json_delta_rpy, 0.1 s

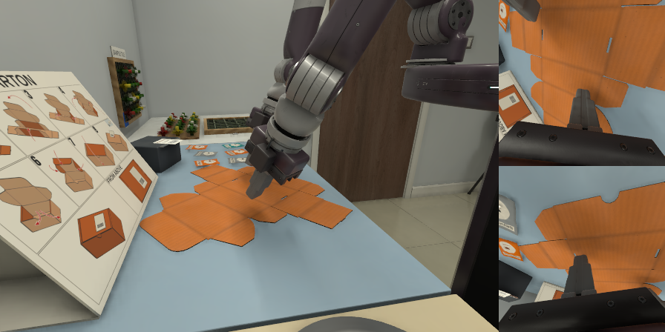R 530 -170 51, 42 2 -91, -54 81 -23, 0. L 554 -8 46, 30 -40 -87, -51 70 -50, 0. Base. Camera 640 441 258, -16 -93 -34, -99 17 -2

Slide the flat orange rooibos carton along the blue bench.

{"right": {"position": {"x": 0.1, "y": -0.1, "z": -4.1}}, "left": {"position": {"x": 0.0, "y": -0.7, "z": -3.5}}}
